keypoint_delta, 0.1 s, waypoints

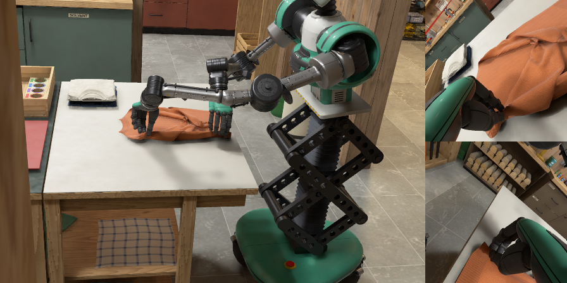R 106 822 1688, 0 100 -2, 19 -2 -98, 0, tips 17 45 122, 21 58 126, 4 54 124, -13 51 121, -28 53 109. L -141 821 1648, -5 100 1, 26 3 -97, 0, tips 15 -39 125, 21 -53 126, 2 -49 125, -13 -47 122, -28 -49 109. Base. Camera 855, 4 46 89, 100 -9 0

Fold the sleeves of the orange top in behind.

R499497506500500499500500499t502523488i498481493m500495497r500500500l500500500 L499496506500499502500499502t504464483i498521490m502507495r500500500l500500500 B500500500
